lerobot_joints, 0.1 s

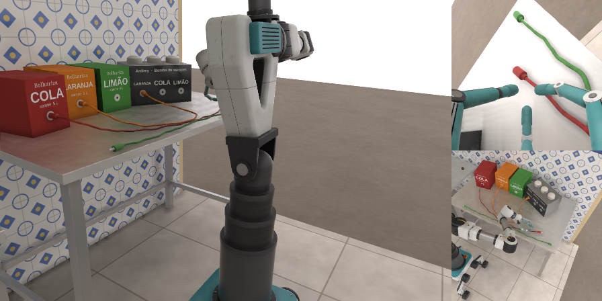R joints 82 88 -99 130 30 -100 -58, 460 -624 877, 20 -76 -62, -16 60 -78, 27, tips 0 -20 200, 17 10 199, -17 10 200. Torso joints 264. Base. Camera -330 767 1178, 45 -83 -33, -87 -49 4
{"j1.pos": 81.6, "j2.pos": 88.4, "j3.pos": -98.9, "j4.pos": 129.7, "j5.pos": 29.8, "j6.pos": -100.0, "j7.pos": -57.7, "grip.pos": 15, "thumb_x.pos": 0.0, "thumb_y.pos": -20.2, "thumb_z.pos": 199.8, "index_x.pos": 16.7, "index_y.pos": 9.6, "index_z.pos": 199.3, "middle_x.pos": -17.5, "middle_y.pos": 10.3, "middle_z.pos": 199.9, "t1.pos": 264.1, "forward.pos": 0.0, "left.pos": 0.0, "turn_left.pos": 0.0}

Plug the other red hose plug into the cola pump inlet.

{"j1.pos": 79.5, "j2.pos": 90.6, "j3.pos": -99.8, "j4.pos": 124.7, "j5.pos": 27.3, "j6.pos": -91.0, "j7.pos": -60.6, "grip.pos": 16, "thumb_x.pos": 0.0, "thumb_y.pos": -20.3, "thumb_z.pos": 199.9, "index_x.pos": 17.6, "index_y.pos": 10.4, "index_z.pos": 199.7, "middle_x.pos": -18.1, "middle_y.pos": 10.7, "middle_z.pos": 199.7, "t1.pos": 264.1, "forward.pos": 0.2, "left.pos": -0.1, "turn_left.pos": 0.0}
